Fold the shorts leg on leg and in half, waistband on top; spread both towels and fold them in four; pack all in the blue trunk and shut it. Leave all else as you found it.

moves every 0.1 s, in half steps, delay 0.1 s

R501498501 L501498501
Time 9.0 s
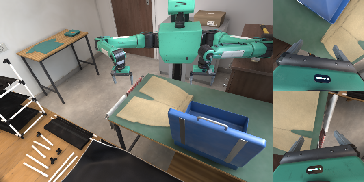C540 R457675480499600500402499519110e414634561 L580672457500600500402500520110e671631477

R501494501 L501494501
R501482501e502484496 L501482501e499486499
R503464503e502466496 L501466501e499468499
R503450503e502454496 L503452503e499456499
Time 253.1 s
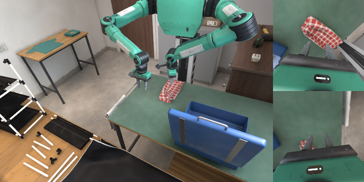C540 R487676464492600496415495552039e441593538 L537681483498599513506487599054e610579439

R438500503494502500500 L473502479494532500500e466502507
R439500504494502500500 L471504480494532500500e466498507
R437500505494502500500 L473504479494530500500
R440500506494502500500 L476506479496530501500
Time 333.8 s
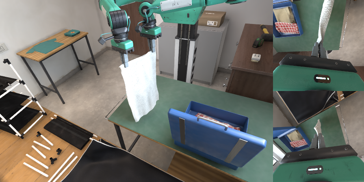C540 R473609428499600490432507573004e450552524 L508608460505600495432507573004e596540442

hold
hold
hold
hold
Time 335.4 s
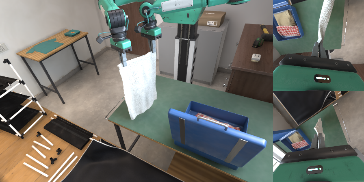C540 R471608430499600492439506579004e449552525 L509608459504600496440506580004e597541441

R483490520501526499500 L506498486503526500500
R482490522504526499500 L506498483503526500500
R483492520504526499500 L505498482503526500500
R485492522504526499500 L505500482503528500500
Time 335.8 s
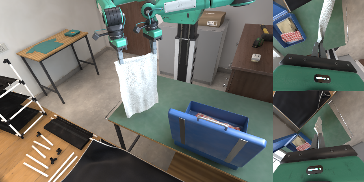C540 R467607434499600494455504589004e446550528 L509608455503600497456504590004e599542440

R486490523504528499500 L504500483501528501500
R488490522504528499500 L504500483501526501500e506506497
R488492522504526499500 L504498480503526500500e504504499
R490492522504526499500 L502500479503526500500
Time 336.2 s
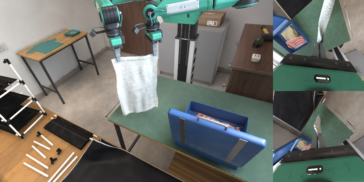C540 R464605438499600498474502597004e444549531 L510608450501600498474502597004e601544440

R490494522503528500500 L500502479503528500500
R490494522501528499500 L500500479503528500500
R492496521501526499500 L501500480501526501500
R495496521501524499500 L499500482500524500500
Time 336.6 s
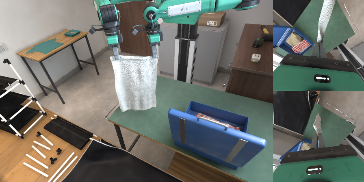C540 R462605443500600500494500600004e441549534 L509609445500600500494500600004e602545439

R496496520500524500500 L499500482499524499500
R496498520500524500500 L498500480499524499500
R498498521500524500500 L497500481500524500500
R498498521501524501500 L497500481500524500500
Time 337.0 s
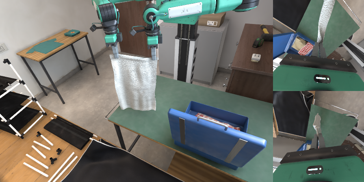C540 R461605446500600500511500599004e438549537 L508609441500600500512500599004e602547439

R499498520501524501500 L495498480499524499500e484500503
R501500518500526500500 L495498480499524499500
R501500518500524500500 L494500478499524499500
R502500520500524500500 L494500478500524500500
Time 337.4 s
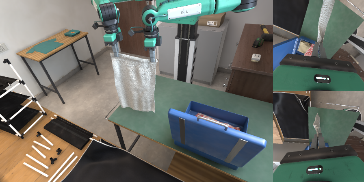C540 R461605450500600500529500596004e436548540 L506609436500600500529500596004e600547439

R505498517500524500500 L494500481500524500500
R505498514500522500500 L494500481499524499500
R505500514500520500500 L495502486499520499500
R504500513500516500500 L496502487499516499500
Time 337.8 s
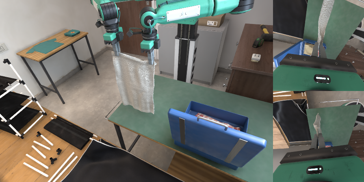C540 R462605453500600500544500590004e434548542 L504609432500600500545500589004e598549440

R504498510501512501500 L498500491499512499500
R504498507501510501500 L499498493500508500500
hold
hold
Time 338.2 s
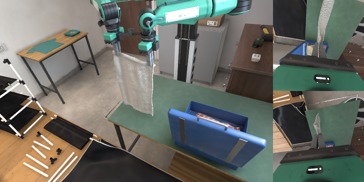C540 R463605454500600500552500586004e434548543 L503610430500600501552499586004e596550440

hold
hold
hold
hold
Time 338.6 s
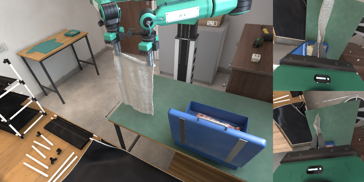C540 R463606454500600500552500586004e434548543 L503610430500600501552500585004e596550440

hold
hold
hold
hold
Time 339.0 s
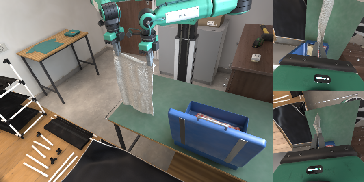C540 R463606454500600500552500586004e434548543 L503610430500600501552500586004e596550440

hold
hold
hold
hold
hold
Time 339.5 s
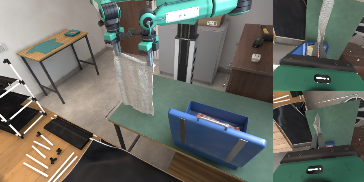C540 R463606454500600500552500586004e434548543 L503610430500600501552500586004e596550440

hold
R503502503 L506500500
R504508504 L507504502
R507516505 L508506503
R510520505e503508494 L511508503
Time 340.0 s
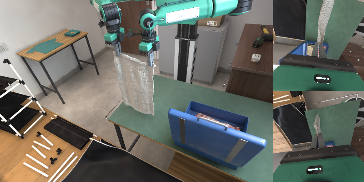C540 R463607455500600500552500586004e434548543 L503611430500600501552500586004e597550440

R511526506e503508494 L514510506
R512530508 L514512509497502500500
R513534515499500501500 L515518513
R515534519497500503500 L515524519497500500500e509508498
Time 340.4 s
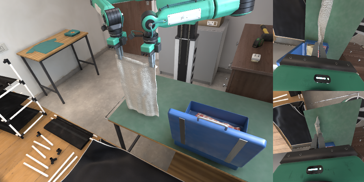C540 R465613456500600500552500586004e433550543 L506613431500600499552501585004e599551439

R516534526497502503500 L516530526496500501500e511506498
R518536532496502504500 L517534531494502503500
R522538536 L521538535496502504500
R525536539497500506500 L525536539497502503500
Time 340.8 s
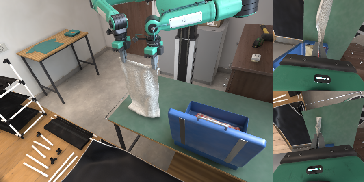C540 R469621461497600497552504585004e431553546 L509621437499600496552504585004e602552438

R526538544497502506500 L528540542494502503500
R528538545496502504500 L526538544494502503500
R526540547496502504500 L526540544496502504500
R526540547497502506500 L526540544497502503500
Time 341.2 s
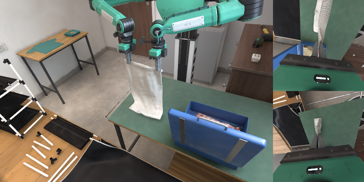C540 R474630470494600495553508585004e429556550 L514629446496600493553508584004e607556437

R526540544497502506500 L525540542496502501500
R525540542497500506500e497512506 L525540539494502503500e509512498
R523542541496500504500 L525540539494500503500
R523540541496502504500 L523540541494500503500
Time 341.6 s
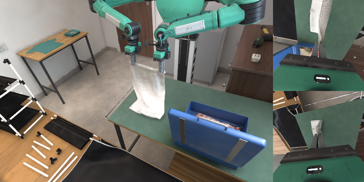C540 R479639479490599492553512584004e427559552 L519638454494599490553512584004e610560437

R523542544497502506500 L525542542496502504500
R525542542495502507500 L523542541494502505500
R526544541495502507500 L525542539493502504500
R525544542497502506500 L523544541494502503500
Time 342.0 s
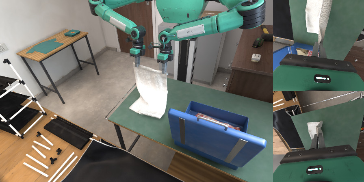C540 R484648488486598489553517583004e427564553 L524648462491599486553517583004e611564437

R523544544497500506500 L523544541494500503500
R523544544495500507500 L525544542494500503500e494526503
R523542541494502505500 L523542541493502504500e493526504
R523544544497502506500 L525544542e494534505
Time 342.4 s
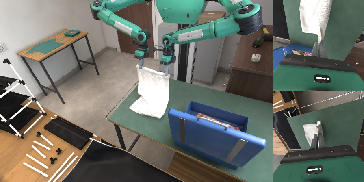C540 R490658497482597486553521582004e427570553 L529658471489598482553521582004e611570437

R523546544497502506500 L525546542496502504500e495540507
R525548542495502507500 L525546542494502505500e495540507
R526546544495502507500 L523546541493502504500e494542508
R525544542495502507500 L525546539494500503500e492542510
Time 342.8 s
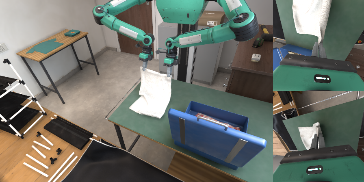C540 R495668506478596484553525581004e429579552 L534668480486597479554525580004e610578438

R523548544495502507500 L525548542494500503500e494546511
R525548542495502507500 L525546542493502504500e491546514
R525548542495502507500 L525546539493502504500e494546514
R525548542 L525548539493502504500e494548517
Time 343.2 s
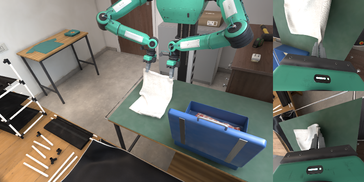C540 R500679514474595481553530579004e433588550 L539678488484595475553530579004e608588441

R525546542497502506500 L525546539494502503500e495548518
R523546544495502507500 L523546541496500504500e495548521
R523548544495502507500 L523548541494500505500e495550521
R523546541495502507500 L525546539493502504500e493548522
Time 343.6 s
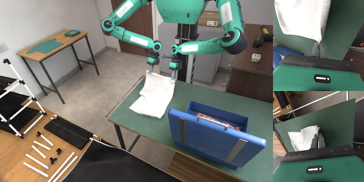C540 R505689523470593479553534578004e438599550 L544689497481594472553534578004e607598445

R525548542495502507500 L526548541494502503500
R523546544495502507500 L523546541494502503500e514560530
R525546542497502506500 L523546541494502503500e528568537
R525544542497502506500 L525546539493502504500e524560535
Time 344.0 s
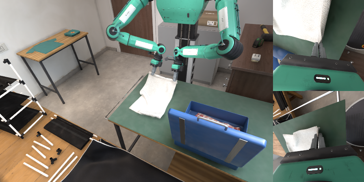C540 R510700532465591477552539576004e444610550 L549699505479592468553538576004e607610451

R521538535497504506500 L521538532494502505500e523550531
R514532528497502506500 L516530526496502504500e530546530
R510524520496502504500e520520498 L512524519e523534522
R509518516e518508490 L509520513
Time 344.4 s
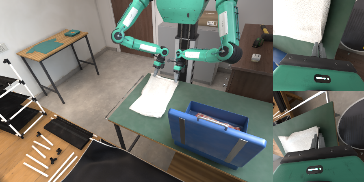C540 R514708539462589476552542574004e450620552 L553707511476591465553542574004e613622458

R507514510499500501500e513504488 L508514509496500501500
R504510507e511502488 L508510509
R504506507499500501500e508500490 L504508507
R503504506e507500493 L504506504
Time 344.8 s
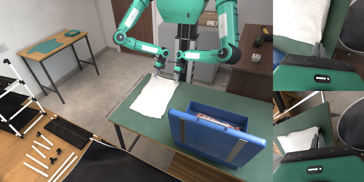C540 R515711540461589475552544574004e454621549 L554710513475590464552544573004e614626461

L504506502
L501506499500500500500
L500504497
hold
hold
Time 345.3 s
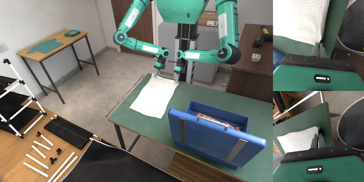C540 R515711541461589475552544573004e455621549 L554710514475590464552544573004e614626461

hold
R501500499 L502504496
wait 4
R500498500
R500498500500500500510 L499504493499500501510
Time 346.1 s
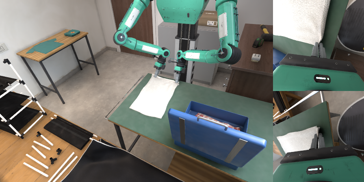C540 R515711541461589475552544573004e455621549 L554710514475590464552544573004e614626461

R499498499500500500503 L499502493499500501503
R499496499499500501507 L497500494500500500497
R500496497
R500496500500500500509 L497496500500500500505
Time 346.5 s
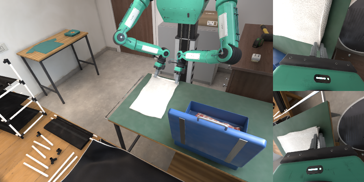C540 R515711540461588474552544573011e454621548 L554711513475590464552544573011e614626461

R499494499 L497494500
R499494499500500500505 L499492499500500500506
R500494500 L500494500
R501494501 L501494501
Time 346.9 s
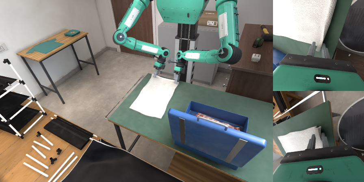C540 R515710540461589475552544573022e454620548 L553710512475590464552544573022e614625461

R503494503 L503494503
R503494503500500500504 L503492503500500500503
R506492503 L503492506
R506490503 L503490506
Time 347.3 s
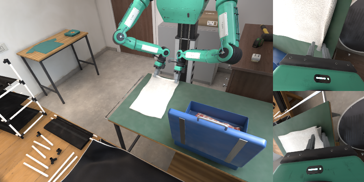C540 R515709540461589475552544573026e454620548 L554708513475590464552544573025e615625460

R506490503 L504490507
R506490503500500500503 L504490504500500500503
R507488505 L504488504
R504486504500500500503 L503486503500500500503
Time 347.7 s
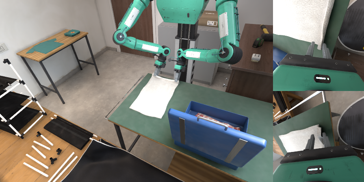C540 R516707540461589475552544574029e454620548 L554706513475590464552544573028e615625460

R503484503501500499500 L501484504501500499500
R501482501503498494505 L503482503504498496505
R499476501506496492500 L501476501507498493500
R494470500508496490505 L500468497510498493505e498474480
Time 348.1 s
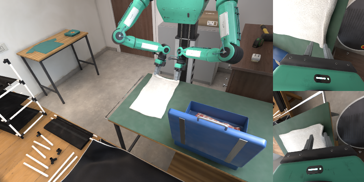C540 R517704541464590476552541575037e453618548 L555703514477591466552541575036e615624459

R494464497508496488500 L499464493512496492500
R490462495509496486505 L498462491512496492505
R490462492509496489500 L496462490512498492500
R491462490509496489503 L496462490512498492504
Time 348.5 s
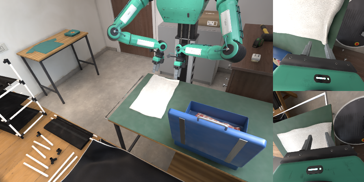C540 R515696540473594481553531579047e446610548 L554695512483595474553532579046e616618455

R491466487508496488500 L496468487510498493500
R485470478506498489500e472450501 L492472480509496495500
R482472468506498492500 L486474470507496496500
R477474456505498493500 L478474458507498496500
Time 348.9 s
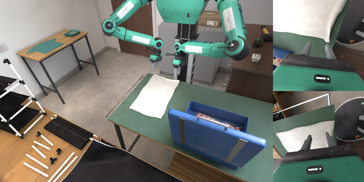C540 R512689536481597485553523582050e439601549 L553689508488597480553523582050e617612451

R469474445505498493500 L473476446507498496500e500454476
R464474433503496492500 L466476436507498496500
R458474424503496492500 L462476432507498496500
R456476421505498493500e483440496 L460478426507498496500
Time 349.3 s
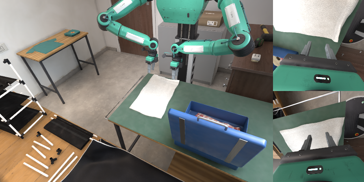C540 R505684523486598488552517584050e433589550 L546684496491599486552517584050e618604446

R456478419505498493500 L457480423506498497500
R455480414503496492500 L459482422506498497500
R453484416503496492500 L459484422506496497500
R457488423503498492500 L460488426507496496500
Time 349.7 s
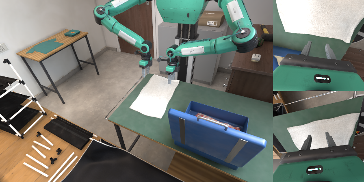C540 R495680504492599491551511585050e431578549 L537680479494599491551511585050e618596443

R460492426505498493500e506480483 L461494430507498496500
R462496429506498495500e511488479 L465496435506498497500
R465496432504498496500e514494477 L468498435504498496500
R466498436504498496500 L468498438504498496500e472490499
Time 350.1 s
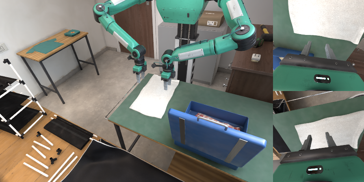C540 R486679488497600496550505586050e432574547 L528679464497600496550505587050e615592442

R465496437504498496500 L468498440506498497500e470490500
R465496437506498497500 L466496439506498497500
R466498436506498497500 L466498439506498497500
R468498438506498497500 L469498442506498497500
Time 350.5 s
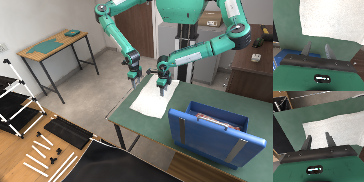C540 R478679475500600500549500587050e435574542 L521679451500600500549500587050e609590442

R468496440506498497500 L470498443506498497500
R474498448503498497500 L473498449
R477498456503500497500 L477496456503500497500
R482498465 L483496467
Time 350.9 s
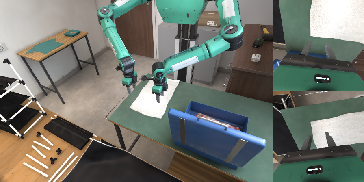C540 R472679462503600504547495588050e440578536 L514679439502600504548495588050e602591443

R486496475501500499500 L487496477501498499500
R494498487 L494498487
R497498494
hold
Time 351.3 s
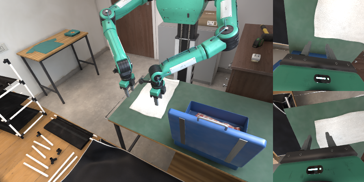C540 R469679457504600506548493588050e443580533 L511679434503600506547493588050e597592444

L501498501
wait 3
L503498500
hold
hold
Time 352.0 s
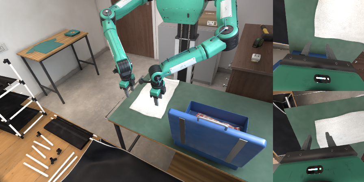C540 R469679457504600506548493588050e444580533 L511679434503600506547494588050e597592445

hold
R501500501 L501502501
R501512501e507516493 L501514501e491514502
R503530503e507532493 L501530501e491528502
R503544503e507548493 L501544501e491542502
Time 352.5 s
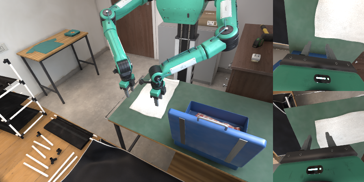C540 R469680456504600506548493588050e444581532 L511680433503600506547494588050e597593445

R501550501e509554495 L500548500e493550504
R500546503e507552496 L500544503e493550504
R500536503e504544496 L500536503e494542503
R500534503e504544496 L501536501e494542503
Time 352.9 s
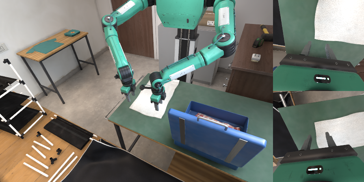C540 R469691457504600506547493588050e444590532 L511690433503600506547493588050e596602445

R501536501e504546496 L501536501e494542503
R501538501e504546496 L501538501e496544501
R501532501e503542497 L501532501e497540500
R501516501e503528497 L501516501e497528500
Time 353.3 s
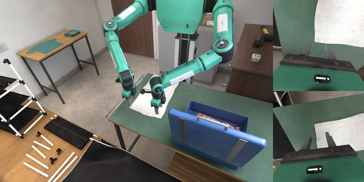C540 R469699457504600506548493588050e444599532 L511699433503600506547494588050e596610445

L501502501e496512501
hold
hold
hold
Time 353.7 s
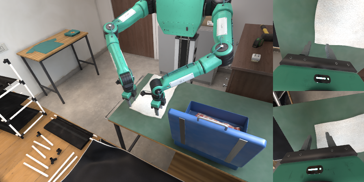C540 R469701457504600506548493588050e444602532 L511701433503600506547494588050e597613444

L503500503
L504496510500496500500
L509494519500492500503
L514492528499488501500
